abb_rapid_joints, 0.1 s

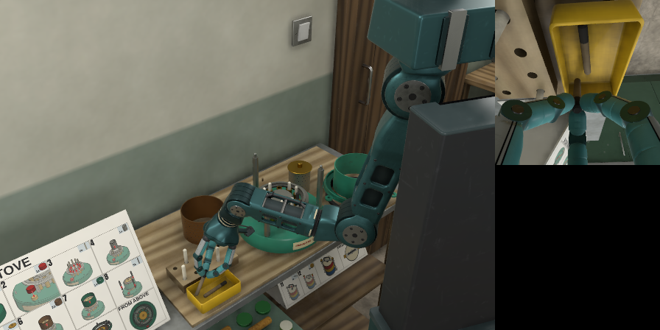R joints -59 6 95 -15 -72 -101, 279 385 89, -19 46 -87, -96 11 27, 7, tips 0 -13 152, 10 6 152, -9 5 152. Torso joints 813. Base. Camera -667 501 1008, 82 -20 -54, -26 -97 -3
MoveAbsJ [-58.6,6.2,94.7,-15.5,-71.5,-101.2], vmax, fine, tool0;
g_MoveTo 6.9;
Set_thumb [0.0,-12.7,152.0];
Set_index [10.3,5.9,151.7];
Set_middle [-9.3,5.4,151.7];
Set_torso [813.4];
Set_base [0.0,0.0,0.0];

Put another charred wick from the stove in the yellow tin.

MoveAbsJ [-58.3,6.4,96.0,-15.2,-73.1,-101.6], vmax, fine, tool0;
g_MoveTo 8.9;
Set_thumb [0.0,-14.1,151.5];
Set_index [10.9,6.2,151.4];
Set_middle [-9.9,5.7,151.4];
Set_base [0.1,0.0,0.0];
